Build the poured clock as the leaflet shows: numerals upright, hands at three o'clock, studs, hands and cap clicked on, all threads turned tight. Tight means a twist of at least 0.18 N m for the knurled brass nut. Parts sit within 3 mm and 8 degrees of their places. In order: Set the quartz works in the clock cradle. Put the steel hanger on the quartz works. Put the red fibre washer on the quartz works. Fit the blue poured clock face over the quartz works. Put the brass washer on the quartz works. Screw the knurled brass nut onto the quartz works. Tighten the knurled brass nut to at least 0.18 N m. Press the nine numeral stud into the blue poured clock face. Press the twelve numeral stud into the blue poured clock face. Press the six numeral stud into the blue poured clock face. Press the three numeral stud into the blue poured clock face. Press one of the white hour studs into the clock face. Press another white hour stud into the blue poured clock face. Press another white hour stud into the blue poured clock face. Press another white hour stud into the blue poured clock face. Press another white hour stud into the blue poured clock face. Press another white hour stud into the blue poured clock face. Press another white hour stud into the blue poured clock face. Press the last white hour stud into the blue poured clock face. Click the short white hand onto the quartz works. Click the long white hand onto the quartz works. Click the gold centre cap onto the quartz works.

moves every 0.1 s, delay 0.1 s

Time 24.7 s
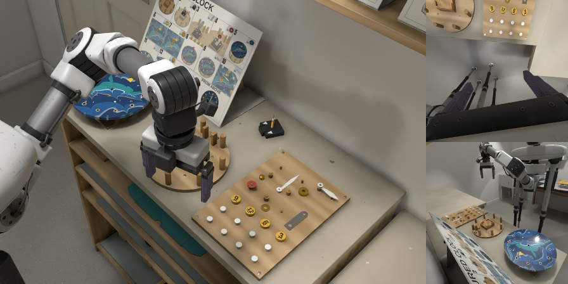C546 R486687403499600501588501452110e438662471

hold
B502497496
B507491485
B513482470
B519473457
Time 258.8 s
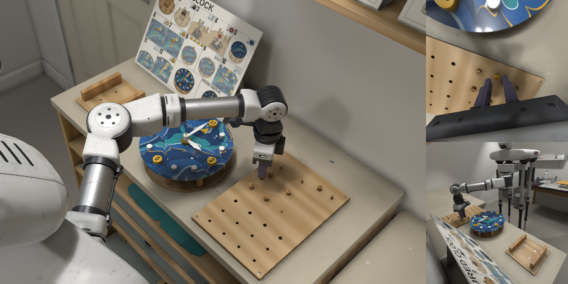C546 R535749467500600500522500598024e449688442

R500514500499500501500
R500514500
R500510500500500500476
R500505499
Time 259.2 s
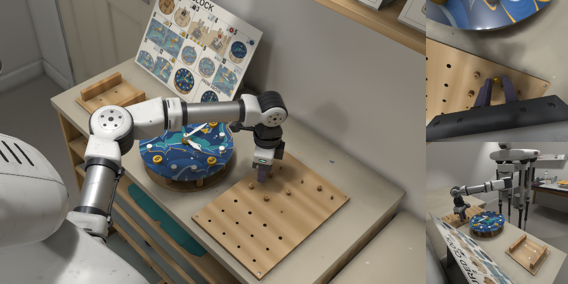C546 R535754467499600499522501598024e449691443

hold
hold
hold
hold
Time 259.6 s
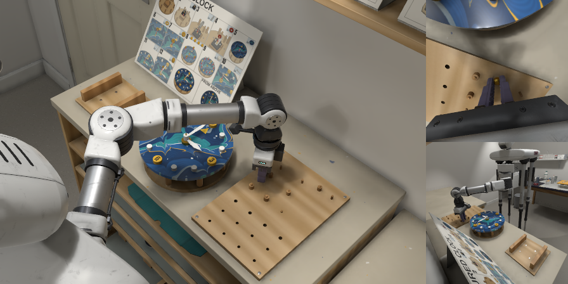C546 R535755466500600499522501598013e449691443

R500498500
R500490500
R498481501
R488474505
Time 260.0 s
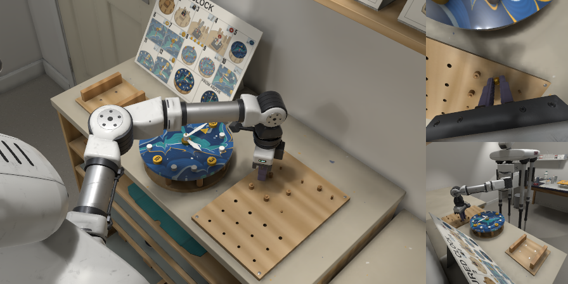C546 R535750466500600499522501598013e449689442

R475472510
R463473514
R456474516
R452477517
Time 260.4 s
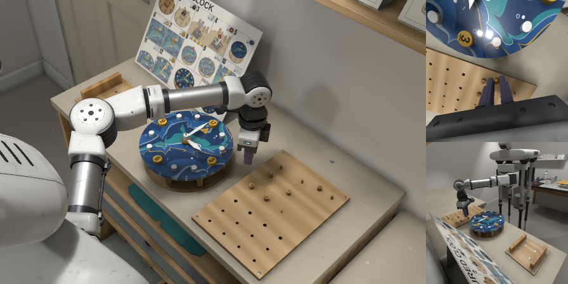C546 R521739472500600500522500598013e437683441

R450480518
R449484519
R449487518
R453490517
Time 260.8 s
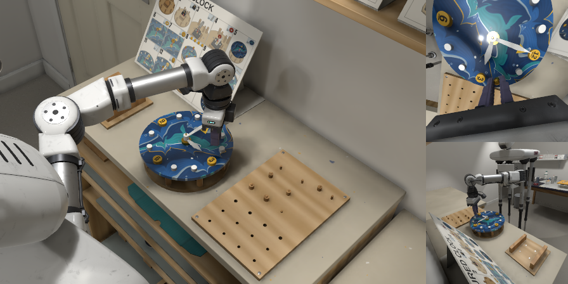C546 R499732480500600499522501598013e421680437

R458493515
R469499511
R482503507
R492503503
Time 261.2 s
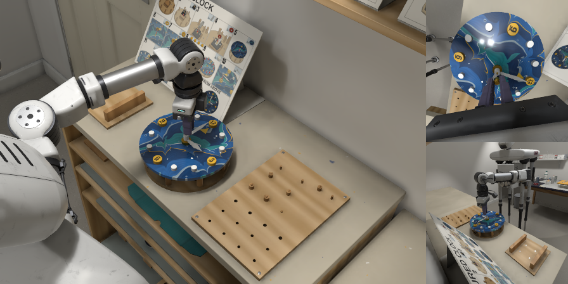C546 R486730485500600499522501598013e412680434

R498501501
hold
hold
R500501500
R501503501
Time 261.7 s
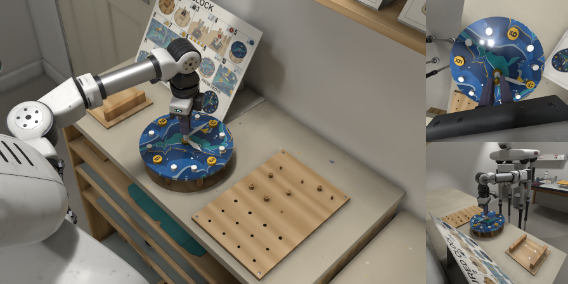C546 R485731485500600499522501598013e412680434

R501504501
R501505501
R500506500
R500506500
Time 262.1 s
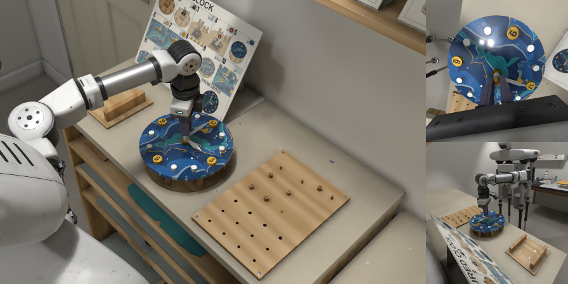C546 R485733485500600499522501598013e412681434

R500506500
R500500500
hold
hold
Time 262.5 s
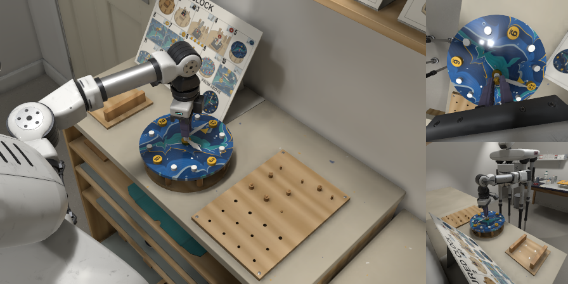C546 R486733485500600499522501598013e412681434

hold
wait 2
R499501501
R499502501
hold
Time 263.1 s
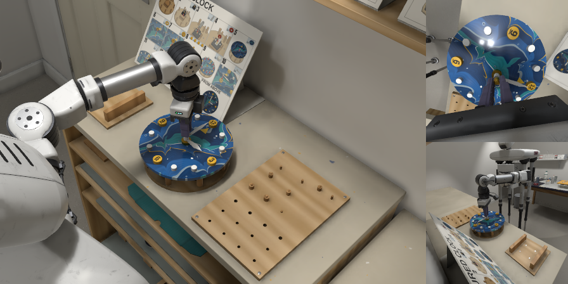C546 R485733485500600499522501598013e412682434

R499501500
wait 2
R500500499
hold
R501500500
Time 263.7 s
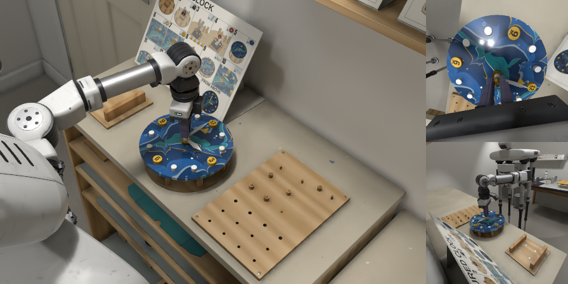C546 R485733485500600499522501598013e412682434

hold
R501500501
hold
R500500501
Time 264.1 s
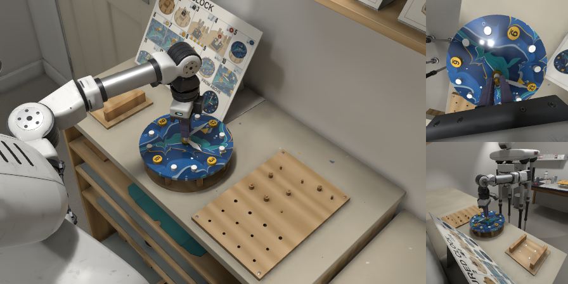C546 R485733485499600499522501598013e412682434

hold
R499500501
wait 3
R500502500
R500505500
R500506500
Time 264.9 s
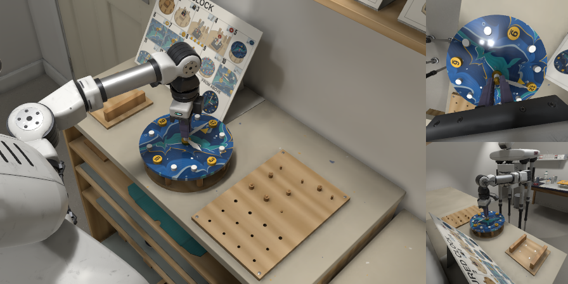C546 R485734485500600499522501598013e412682434

R500500500
hold
hold
hold
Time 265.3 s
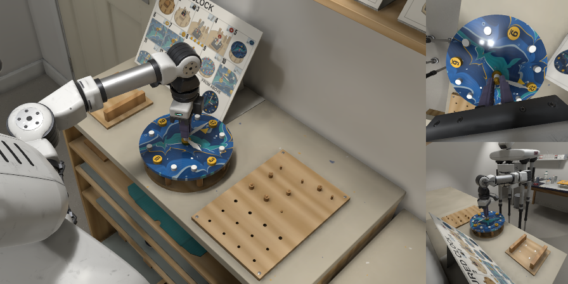C546 R485734485500600499522501598013e412682434

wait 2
R500504500
R500507500
R500509500
R500511501
hold
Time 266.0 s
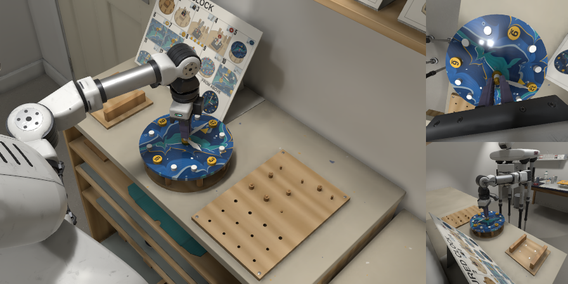C546 R485734485500600500522500598013e412682434

R500509501
R500502501
R500497501
R500496501
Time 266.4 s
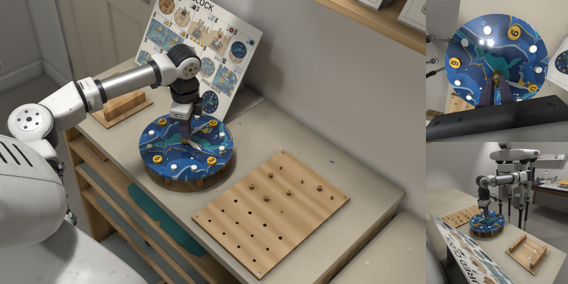C546 R485735485500600499522501598013e412682434

hold
R500497500
hold
hold
R500500500
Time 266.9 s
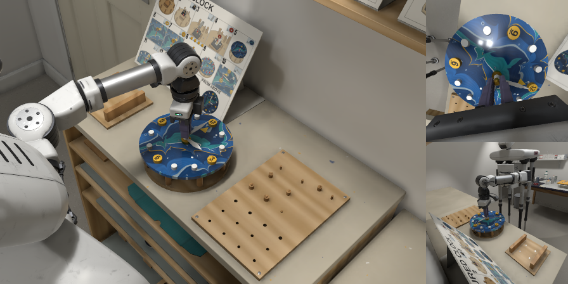C546 R485734485500600499522501598013e412682434

hold
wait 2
R500498500500500500511
hold
hold
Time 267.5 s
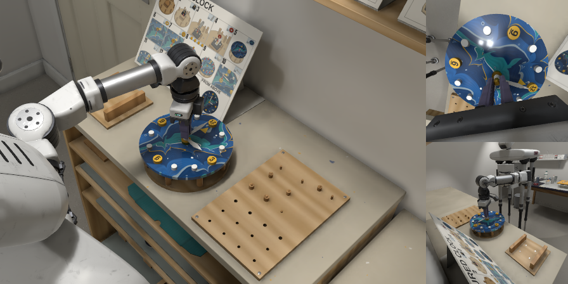C546 R485734485500600499522501598013e412682434

hold
hold
R500494500
R500483500500500500540
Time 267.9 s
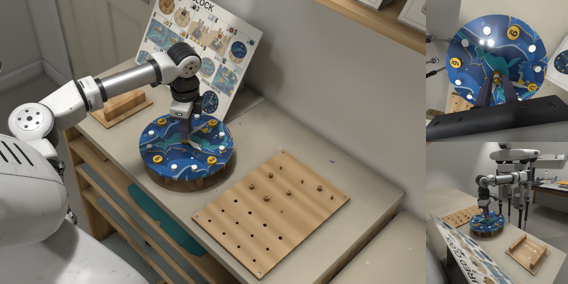C546 R485732485500600499522501598031e412682434

R508472499500500500540
R518466498501500500532
R527461497
R531458496
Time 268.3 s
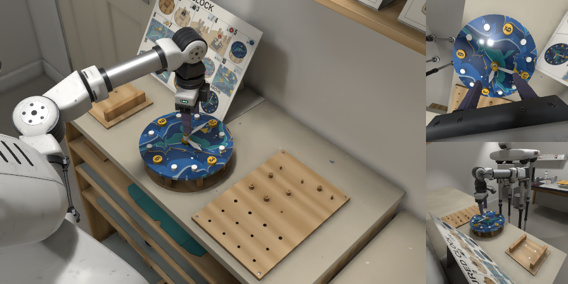C546 R492719485500600500522500598070e419675434

R530458496
R528460497
R521470498
R514481498
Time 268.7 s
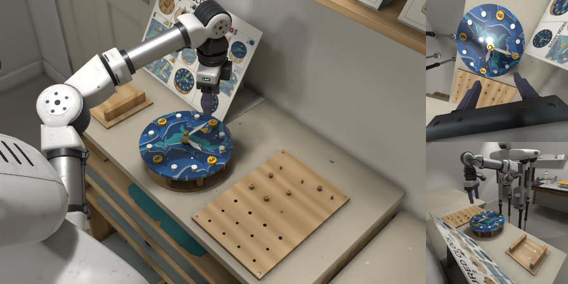C546 R503703483500600500522500598070e432668434

R507491499
R502496500
hold
R500500500
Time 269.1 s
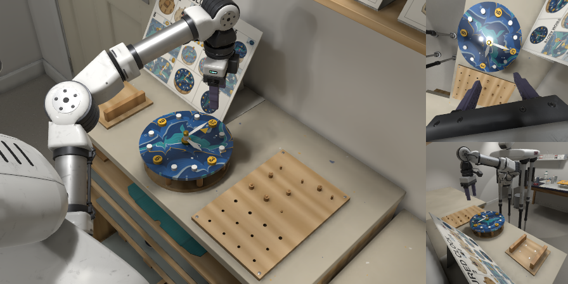C546 R505700483500600500522500598070e434667434

hold
hold
hold
hold
